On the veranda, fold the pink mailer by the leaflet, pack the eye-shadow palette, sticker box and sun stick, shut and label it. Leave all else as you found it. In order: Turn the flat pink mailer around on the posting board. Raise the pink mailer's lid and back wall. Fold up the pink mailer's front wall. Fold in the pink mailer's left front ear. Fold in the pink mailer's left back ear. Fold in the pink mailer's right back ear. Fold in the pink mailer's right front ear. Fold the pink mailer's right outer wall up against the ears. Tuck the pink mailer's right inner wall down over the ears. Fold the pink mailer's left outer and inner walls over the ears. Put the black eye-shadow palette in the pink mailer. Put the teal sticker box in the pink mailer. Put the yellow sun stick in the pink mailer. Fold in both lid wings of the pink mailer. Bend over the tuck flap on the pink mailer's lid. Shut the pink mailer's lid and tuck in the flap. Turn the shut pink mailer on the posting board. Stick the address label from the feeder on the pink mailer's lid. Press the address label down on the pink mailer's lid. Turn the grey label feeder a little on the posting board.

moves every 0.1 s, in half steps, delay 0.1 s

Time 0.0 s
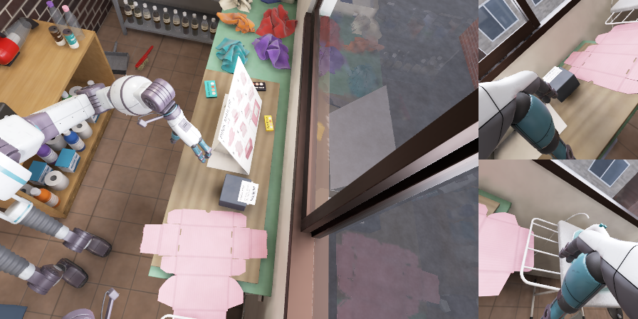C564 R458748217500600500588500452119t521486652i530630654m506630655e360720144 L478737373501600500412501547119t521513652i530370654m506370654e374747431

hold
R500494500e500510504 L500496500
R500482500e498522515 L500484500e501488498
R500468500e496524526 L500468500e504476498
R501452498498500499500e494512529 L500454500499500497500e504464498
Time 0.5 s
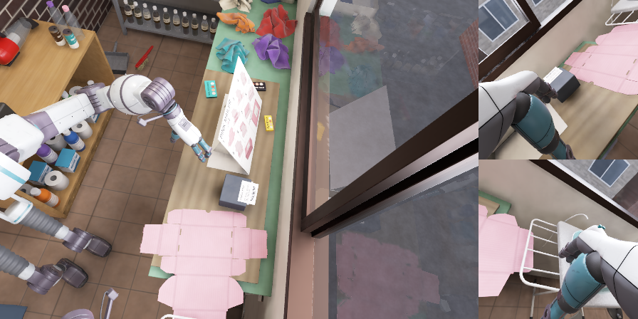C564 R458744217500600500588500452119t521486652i530630654m506630655e360723147 L478733373501600500412501547119t521513652i530370654m506370654e374745430

R500444500498500499500e498502531 L500444500e505456499
R500440500e497490528 L500440500e507452500
R502444501498500499500e496482526 L500444500e507452500
R502450501e494476522 L500452500e503456499
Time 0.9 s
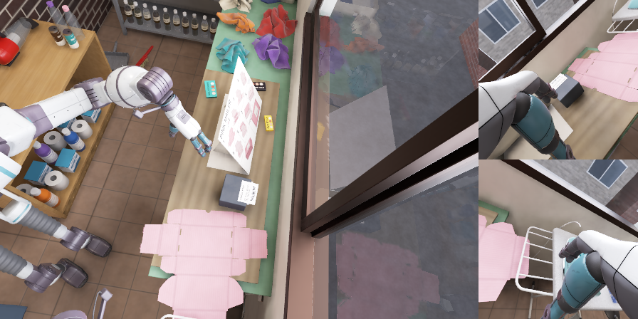C564 R459732217501600500588499452119t521486652i530630654m506630655e359721153 L478721373502600500412502547119t521513652i530370654m506370654e375735430

R500456500e489472519 L500458500e499460497
R499454502e488470521 L500456500498500499500e499458497
R500452500e487468522 L500454500e498456499
R500454500e484468523 L500452500e500454500
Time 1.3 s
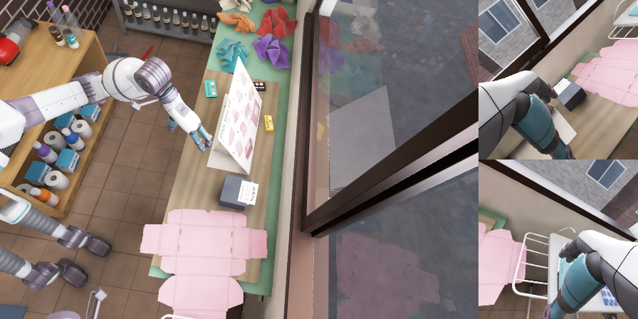C564 R459723217501600499588499452119t521486652i530630654m506630655e358717156 L478713373502600499412502547119t521513652i530370654m506370654e375729430

R498456499e481468524 L500454500e498456499
R499456502e481470528 L500454500e500454500
R499462502e479476532 L498460499e498456499
R499474502e474482536 L500468500502500501500e496460500
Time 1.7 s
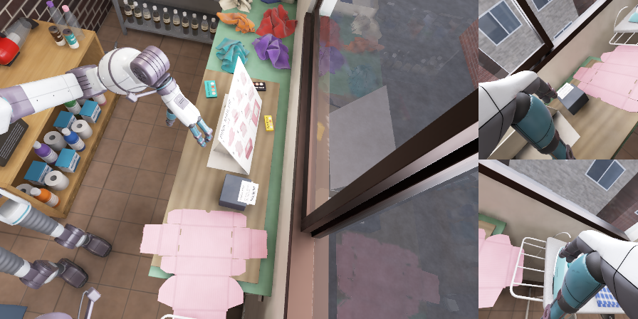C564 R458712217501600500588499452119t521486652i530630654m506630655e354709163 L478702373502600499412503547119t521513652i530370654m506370654e375717430

Re471490537 Le492468498
R500508500502500501500e481510533 L500502500502500504500
R498516499e491520520
R498512499501500503500
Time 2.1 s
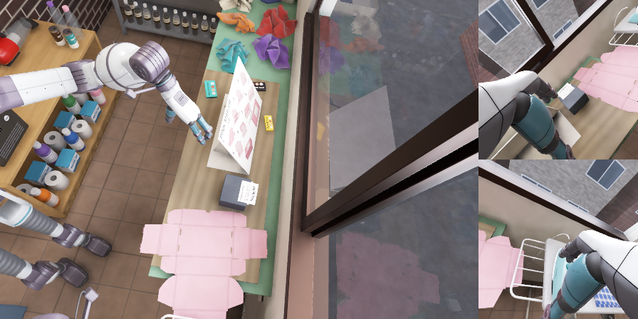C564 R458714217500600501588501452119t521486652i530630654m506630655e350710169 L477702373500600500412500547119t521513652i530370654m506370654e374712430

hold
hold
hold
B501503506
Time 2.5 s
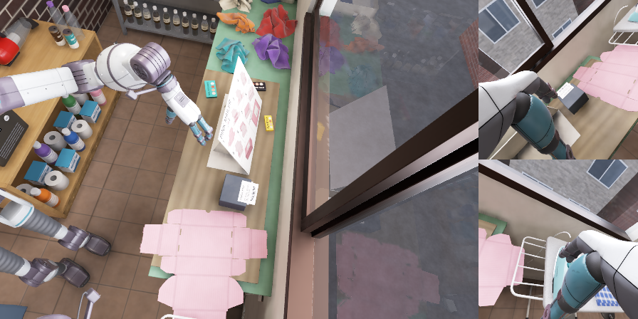C564 R458713217500600500588501452119t521486652i530630654m506630655e350710169 L478701373500600500412500547119t521513652i530370654m506370654e374712430

L500498500 B504510516
B508518529
B510524540
B512530549
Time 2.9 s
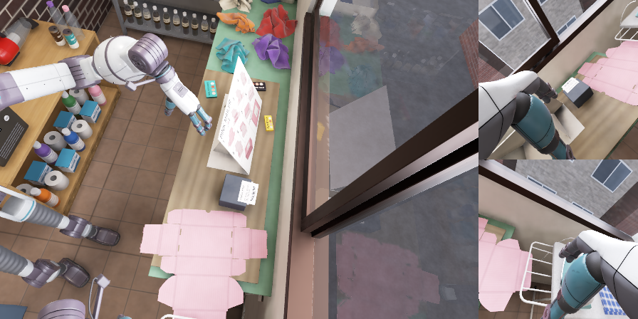C564 R468713232500600501591500459119t521486652i530630654m506630655e364710177 L476701389501600501409500541119t521513652i530370654m506370654e370712439

R503498506 B513534555
B514536558
B514535558
B513533554
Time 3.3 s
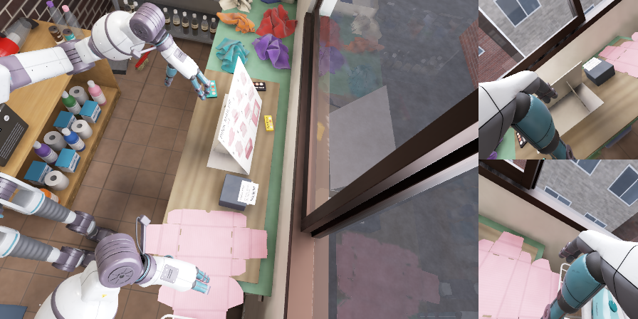C564 R488713270499600500597501474119t521486652i530630654m506630655e394710199 L470701427500600500403500525119t521513652i530370654m506370654e357712458

B512530548
B510524540
B507517530
B504510517
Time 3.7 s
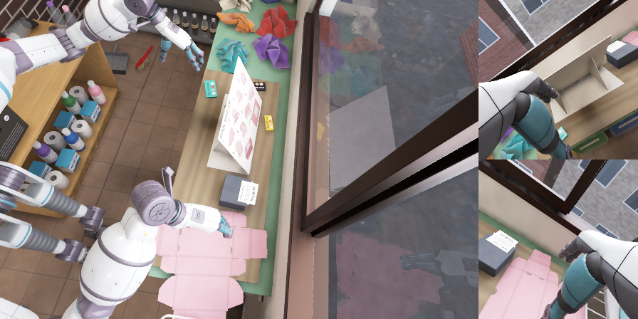C564 R499713301499600500599501486119t521486652i530630654m506630655e414709218 L462702454500600500401500514119t521513652i530370654m506370654e345713470

hold
hold
hold
hold
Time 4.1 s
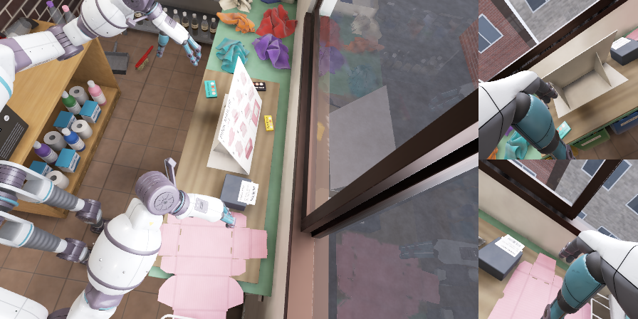C564 R499712302500600500599500487119t521486652i530630654m506630655e415709220 L461701455500600500401500513119t521514652i530370654m506370654e344712471

hold
hold
hold
hold
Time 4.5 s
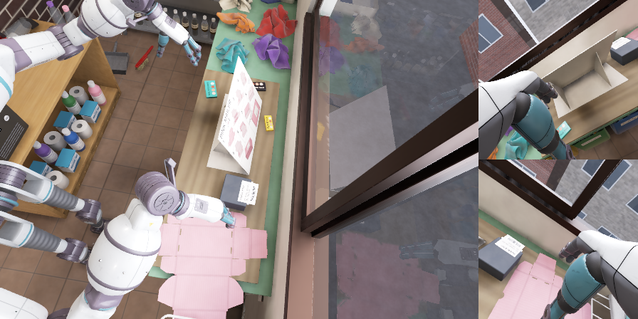C564 R499712303500600500599500487119t521486652i530630654m506630655e415710220 L461701456500600500401500513119t521514652i530370654m506370654e344712472

hold
Lt504498501i500498499
Lt538475503i501488495m500491499
Lt568438489i504470484m500478495
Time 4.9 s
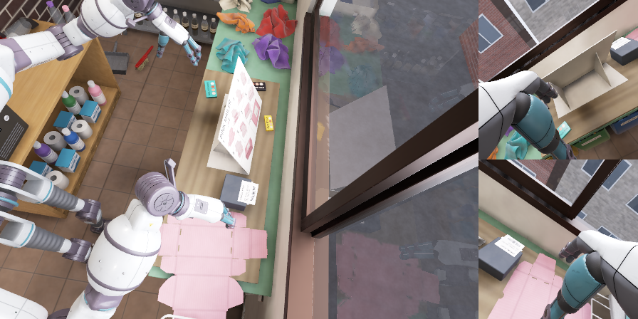C564 R499712302500600500599500487119t521486652i530630654m506630655e415710220 L461701455500600500401500513119t534508654i530366652m506367654e344712472

Lt566406464i506463475m500460486
Lt523395444i506467472m501454475
Lt483418451i504479479m501467478
R500500500 Lt473455472i502490489m500484486
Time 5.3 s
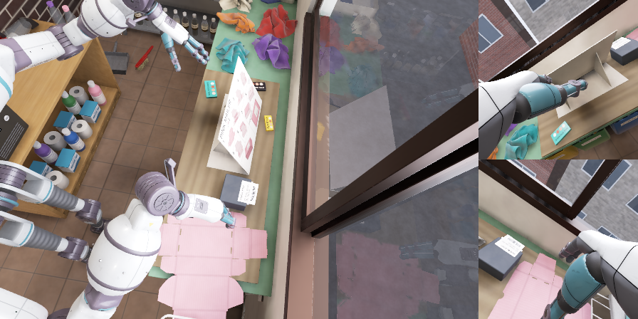C564 R499712302500600500599500487119t521486652i530630654m506630655e415709220 L461701455500600500401500513047t592389601i537328626m506316631e344712472

Lt488488493i501497496m500499498
Lt495504507i502508507m500522516
Lt492513516i503519516m500591525
Lt481520520i503524516m501628480
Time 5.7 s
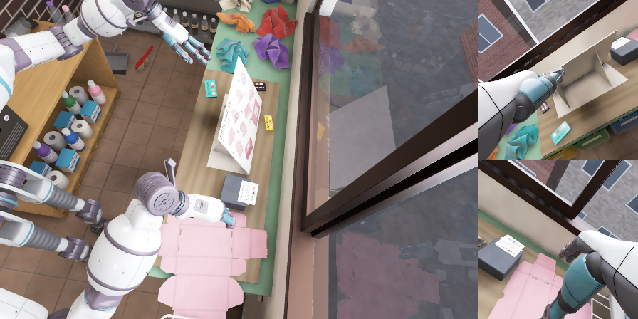C564 R499712302500600500599500487119t521486652i530630654m506630655e415710220 L461701456500600500401500513017t574381602i538339636m506349650e344712472

Lt471522515i502521513m501601435
Lt477515508i501514507m501543437
Lt487504499i500510504
Lt497504501i500505501m500501492
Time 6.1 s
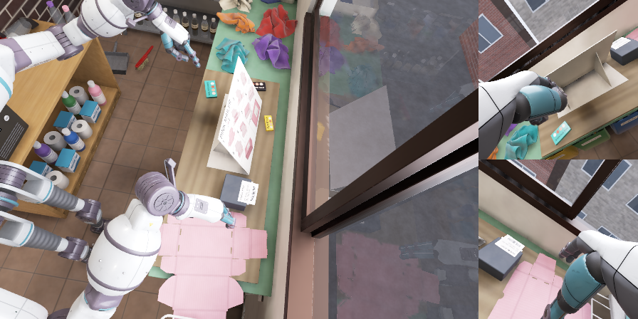C564 R499712302500600500599500487119t521486652i530630654m506630655e415710220 L461701456500600500401500513000t545401616i540361649m507451587e344712472

Li500503501m500499493
Rt500499500i500502500
Rt500492497i500510496m500505498
Rt500482491i500518490m500513492
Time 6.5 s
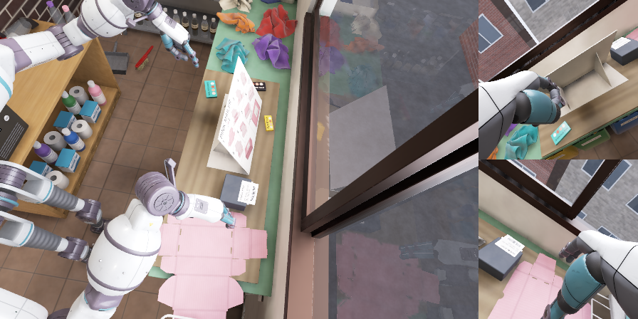C564 R499712302500600500599500487119t521484651i530632653m506632654e415710220 L461701456500600500401500513000t545404617i540364650m507450580e344712472

Rt502475484i500525481m500524484
Rt502477482i500521481m500524481
Rt499488488m500515486
Rm500507493
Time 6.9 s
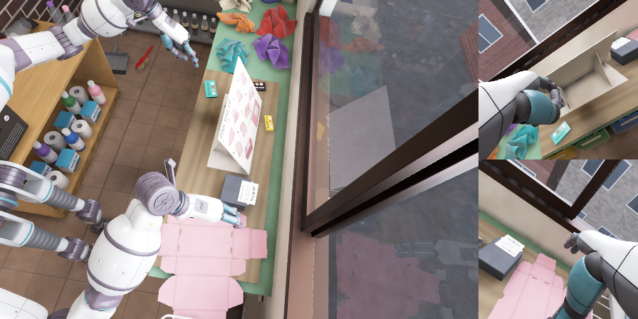C564 R499712302500600500599500487119t523457633i530658633m506658634e415710220 L461701456500600500401500513000t545404617i540364650m507450580e344712472

Rt498499497m500503497
Rt500499498
hold
R492504493504500505500t500503503i500496504m500496504 L500496488
R478514482513498517500t500507506i500492507m500492507 L499488462
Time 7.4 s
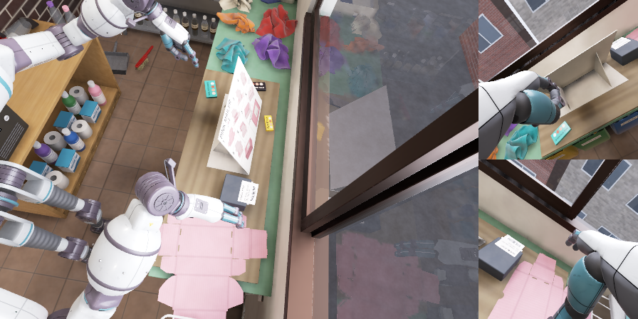C564 R498713302499600501599501487119t521456631i530659632m506660632e415710219 L461701455500600500401500513000t545404617i540364650m507450580e345712472

R464522470520496526500t500510509i500490509m500490509 L501480431
R457526458525496529500t500511509i500489509m500489509 L502476406
R453530454526498527500t500511509i500489509m500489509 L504476391
R450536452528498528500t500509506i500494504m500495504 L506480387
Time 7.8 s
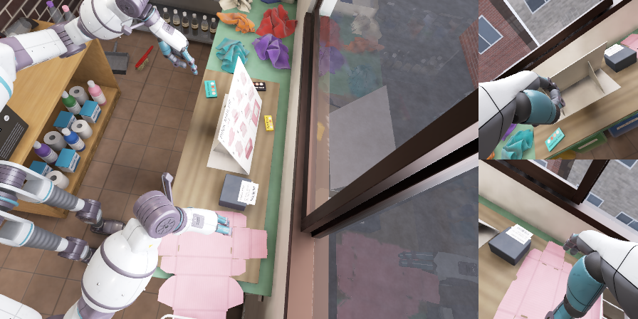C564 R489718296480597517597521491119t521469642i530646644m506646644e407716214 L461697437500600501401500513000t545404617i540364650m507450580e349709473

R444540449527498525500i500495504m500495504 L510486389
R440546444527498525500t500502501i500499500m500499500 L512492389
R436552439529498522500t500496497i500494502m500497501 L515496388
R435556434528498519500t500492495i500499501m500499501 L518502387
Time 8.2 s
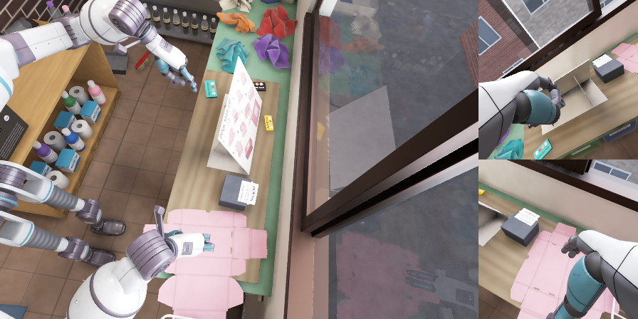C564 R476727286464587535592538499119t521474645i530640646m506642647e391725205 L463695414500600501401500513000t545404617i540364650m507450580e360699477

R437556437524498514500t500497498i500500501m500499502 L517506392e566444511
R445550444521498508500t500504502m500499501 L519510405e563446507
R450548452519498504500t500505503 L519512416e563466495
R449550453518496501500t500505503i500499500m500499500 L522518415
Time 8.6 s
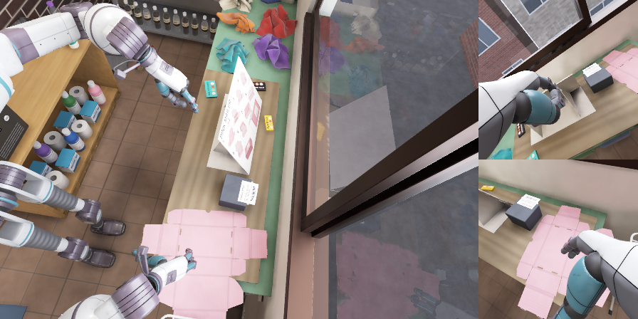C564 R464737274459578548590543507119t521474644i530640647m506641648e371732196 L467697394500600501401500513000t545404617i540364650m507450580e374689478

R446558450517496499500t500510504i500492503m500495501 L526524409
R445566447517494494500t500501501i500499500m500499500 L529530401
R444570446517494487500t500504501i500498501m500499500 L531532397
R446572450517492480500t501496498i500505498m500503499 L533536397
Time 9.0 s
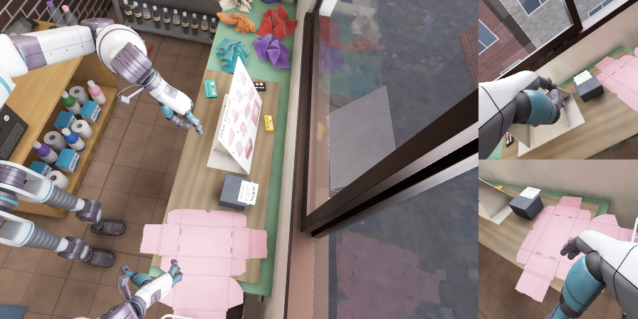C564 R452750264460574555591537516119t521479647i530637648m506639649e348735190 L472702374500600500401500513000t545404617i540364650m507450580e391700465

R448572458514490473500 L534540399
R459568471509488468500i500503499m500502500 L535544402
R470560484506488466500t500499500 L537550406
R483544493504490474500 L538552409499502497500
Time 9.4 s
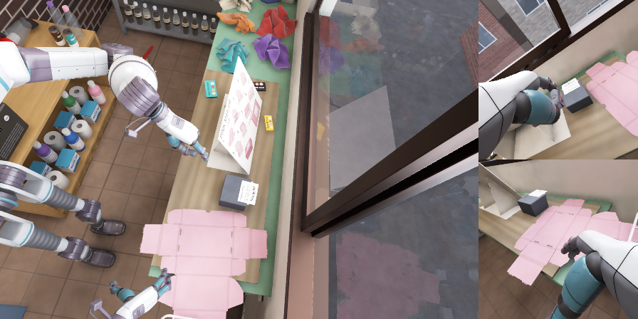C564 R444764258472577558595516526119t522476646i530641647m506641648e326737188 L479712354500600500401500513000t545404617i540364650m507450580e406712447

R492522498501494487500 L537552415497506494500
L532548426493514489500
L527544439488522481500e473546479
L523544446484528476500e456546492
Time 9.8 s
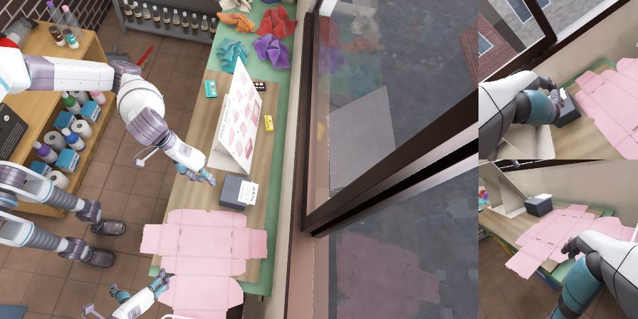C564 R443766257475578557595510528119t522476646i530641647m506641648e323738189 L486721337506600496403507521000t545404617i540364650m507450580e408720436

L524546447482530475500
L528546445481532477500
L531554439483532478500
L536560435484532479500
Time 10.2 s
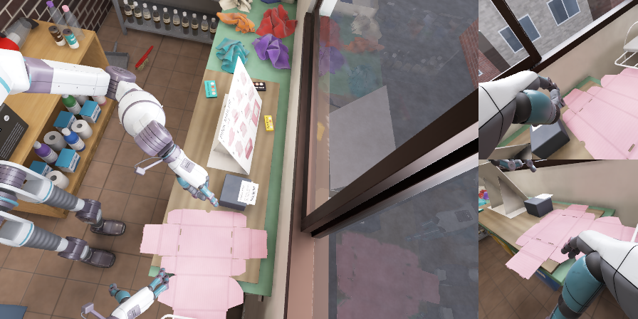C564 R443766258475578557595510528119t522476646i530641647m506641648e323738189 L492731324519597482412524540000t545404617i540364650m507450580e401727435

L539564430483532481500
L543568428484530484500
L546570427487526487500
L547570428489522491500
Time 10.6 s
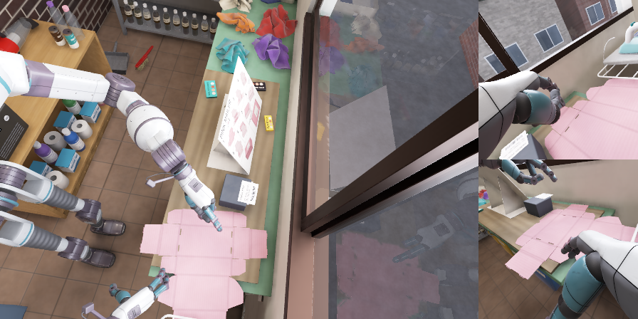C564 R443766258475578557595510528119t522476646i530641647m506641648e323738189 L500745308523592469425537555000t545404617i540364650m507450580e401731428

L548570426493518496500
L548570426497512505500
L549568425500506512500
L549560429504496521500
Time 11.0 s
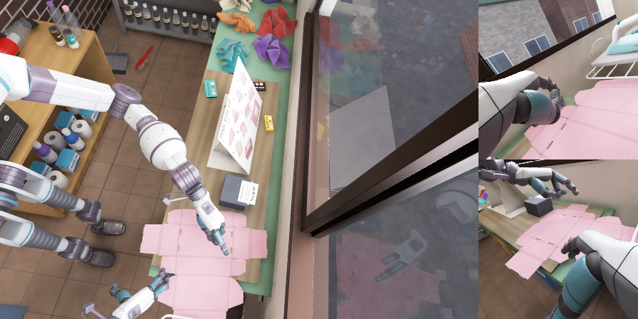C564 R443766258475578557595510528119t522476646i530641647m506641648e323738189 L509759292517592465430536561000t545404617i540364650m507450580e410732415

L545550436507488527500
L536534447511484532500
L527524458511480532500
R500500500 L522512471511478532500
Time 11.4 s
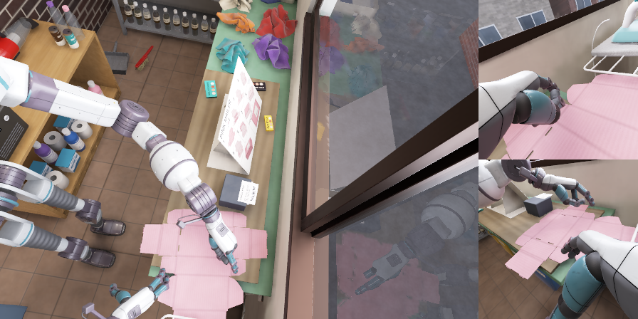C564 R443766258475578557595510528119t522476646i530641647m506641648e323738189 L516768280500596472418516555000t545404617i540364650m507450580e420731395

L516508477512478530500e537480441
L514500480512476530500e537474445
L510498483510476529500
L505496487509482524500
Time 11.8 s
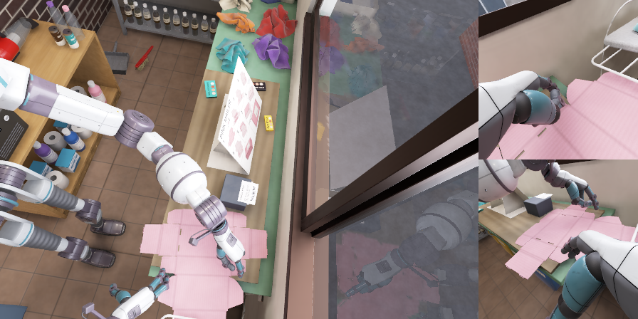C564 R443766258475578557595510528119t522476646i530641647m506641648e323738189 L518769276482596478409493541000t545404617i540364650m507450580e427727383

L501498494
hold
hold
hold
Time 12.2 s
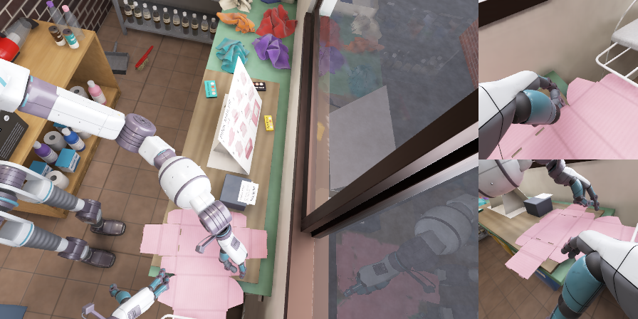C564 R443766258475578557595510528119t522476646i530641647m506641648e323738189 L518768275478595479408487538000t545404617i540364650m507450580e428726380

L500500500500498500500
R500502500 L501504498
R496516502 L501514494500500500500
R495530504 L500524488
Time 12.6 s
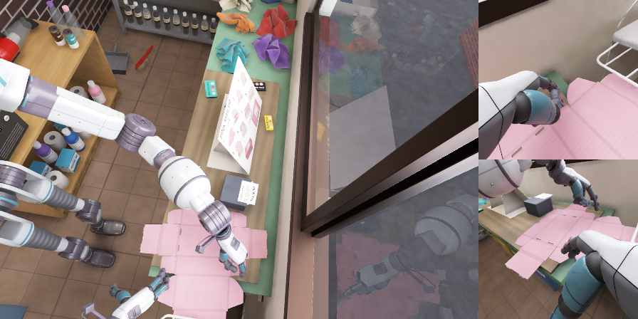C564 R443767258475578557595510528119t522476646i530641647m506641648e323738189 L518769275478595479408487537000t545404617i540364650m507450580e428726379

R495532504 L498528487
R499522502 L499524490
R501516498 L500520496
R501516498 L499518497
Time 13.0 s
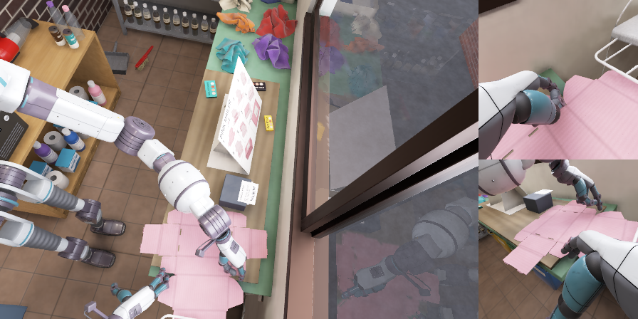C564 R442773258475578557595510528119t522476646i530641647m506641648e322739191 L518774273478595479408487537000t545404617i540364650m507450580e427727377

R500510500 L500514500
L500514500
L500514500
Li499499499
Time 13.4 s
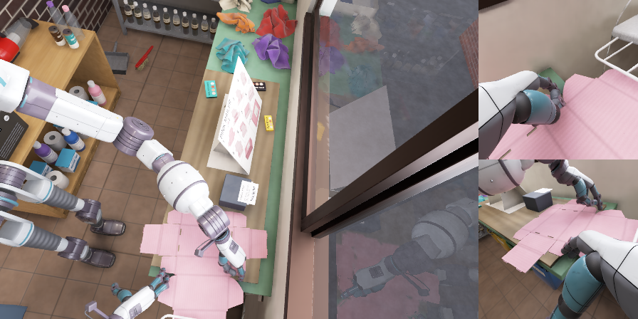C564 R442774258475578557595510528119t522476646i530641647m506641648e321740191 L518775273479595478408489537000t545404617i541364650m507450580e426728377

hold
hold
R511500502m499499500 L497506501
R519500504 L495500501i499500500
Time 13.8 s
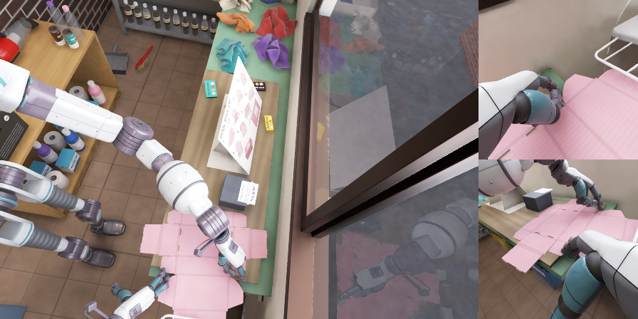C564 R443774258475578557595509528119t522476646i530641647m506641648e322740191 L518776273480595478408489537000t545404617i540363649m507450580e426728378

R523500504 L489498503
R521500503 L486498504
R512500503 L484500504i499502501
R501500503m499502500 L484500504i500503502
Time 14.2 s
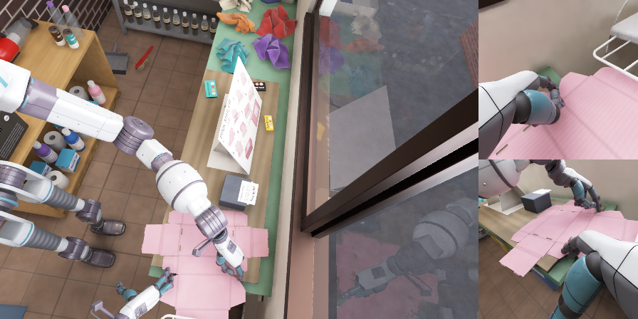C564 R447774259475578557595510528119t522476646i530641647m506639649e325741192 L515775273479595479408488537000t545404617i540362648m507450580e425729379

R489500503 L479500499
R478500506 L473502491i500504502
R463500508m500501500 L460502486
R452500506 L448504486
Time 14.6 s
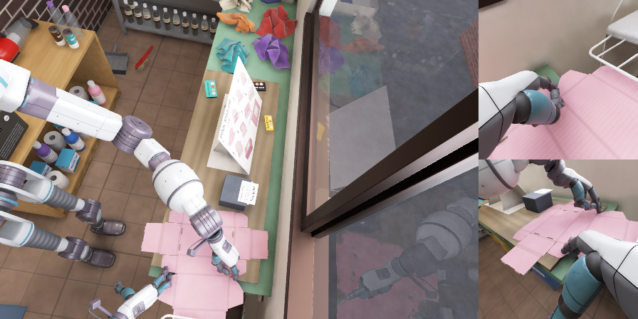C564 R442774260475578557595510528119t522476646i530641647m506641648e321740192 L510775272478595479408487537000t545404617i540362649m507450580e423731381

R441500502e443492494 L441506490i500504501
R438502496 L438506496
R437504488m500501499 L437504505e477518528
R442502480 L439502513i500503501
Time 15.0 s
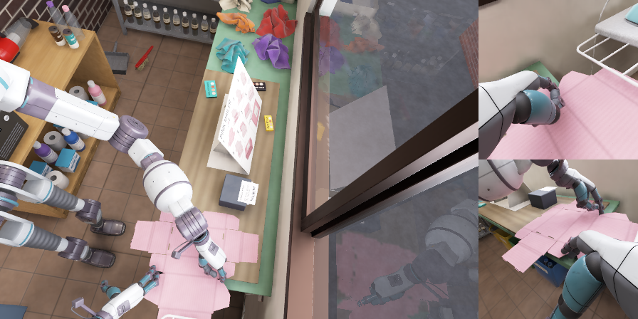C564 R430774260476579557596509528119t522476646i530641647m506642648e309737190 L497776271479595479408488537000t545404617i540364649m507450580e417736385

R449502472m499500500 L445500526
R457502463 L451500536
R470500461 L456500546
R482500464 L464502553
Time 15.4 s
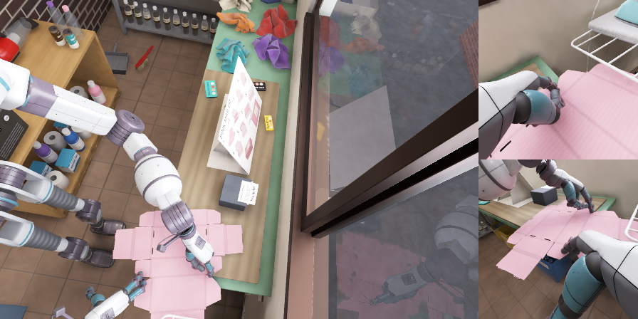C564 R421774253476578557596509528119t522476646i530641647m505642648e299732186 L487775278479595479408488537000t545404617i542363649m507450580e412739394

R495500469m500499500 L470504559
R505502475 L475502562i497504502
R515502479 L478504564
R522502483 L481504563
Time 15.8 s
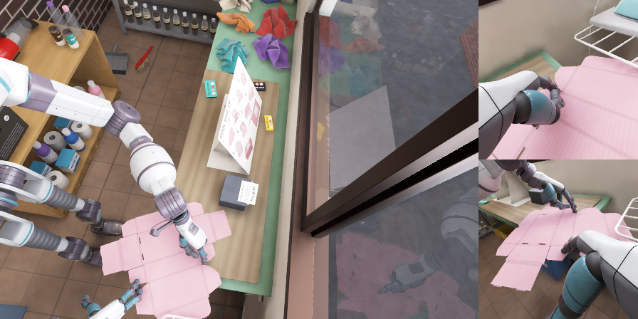C564 R421774247475578557595510528119t522476646i530641647m505641648e299730184 L482775290479595479408488538000t545404617i541365650m507450580e406740406

R529500490 L483504564i498502501e480488558
R536500494m500502500 L488504572i495506503e479486562
R544500500m499504499 L490504576t499500500i491509504e478486561
R549502508m499505499 L490506568i494506502
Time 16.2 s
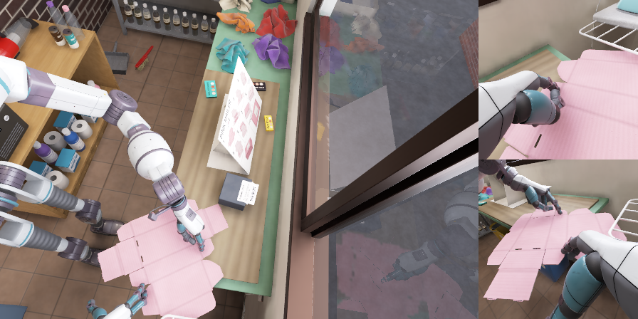C564 R427774246475578557595510528119t522476646i530640647m507637649e305731184 L479775303479595479408488538000t545404617i542362649m507450580e401737418

R556500512m499506499 L494506566i494508502
R561502515m499508499 L498506566
R562502521m499508498 L501504566i496508503
R562502525 L503506562i497508503
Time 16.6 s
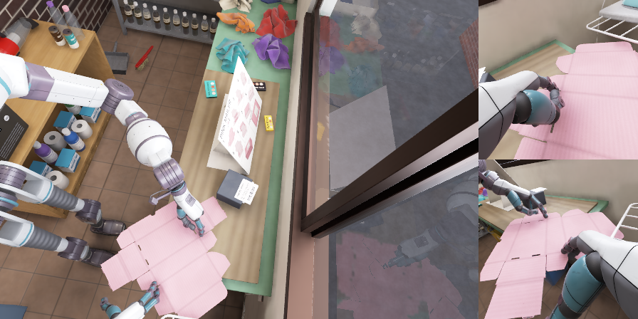C564 R439774248475578557596509528119t522476646i530640647m506639649e317735186 L478775315479595479408489538000t544404617i538364649m507450580e397734429

R562502529m499507498 L508506558
R561502531 L511506553
R561502534m501509498 L518506552i498503501
R562502537m502509498 L520506549
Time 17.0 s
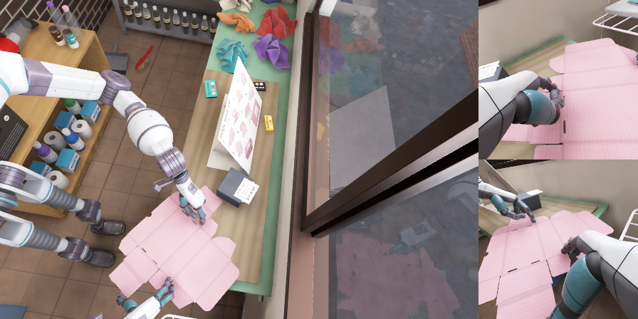C564 R451774252476578557596510527119t522476646i530640647m504638649e329739190 L480775326479595479408488538000t544404617i539366650m507450580e394731436

R559500537m502510498 L521506547
R553498536m503510498 L522506541i497502501
R542500534m504512498 L522506534
R533496527 L517504526i497500501
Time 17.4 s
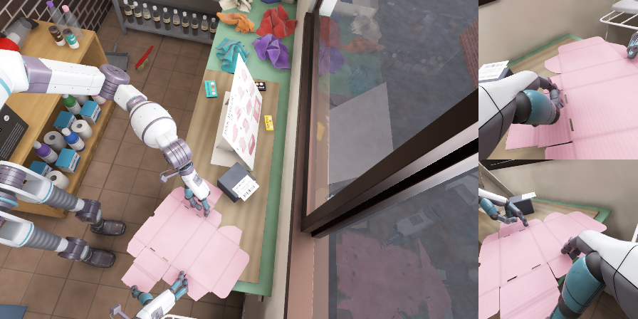C564 R460773257476578557596510527119t522476646i530640647m503639648e337741193 L483775333479595479408488538000t544404617i540367651m507450580e394729439

R519488516m505510498 L512496519i497499500
R508478507m506509498 L510486515
R502466501e508496498 L508474514
R504460498501498498500m506506498 L503466511500500500500i501498499
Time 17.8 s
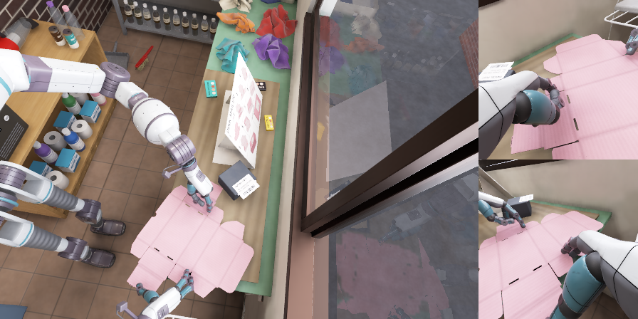C564 R464769258476578557596510527119t522476646i530640647m507648647e342741194 L485772336478595479408487538000t544404617i537367651m507450580e395726441

R525472489499508497500m501499500 L486484501491508492500i503497499
R552488482497520494500m498493502 L465508489482516483500
R574496477495526492500m497493502 L450524482478520475500
R588494473494528490500m498495501 L447522480477520472500
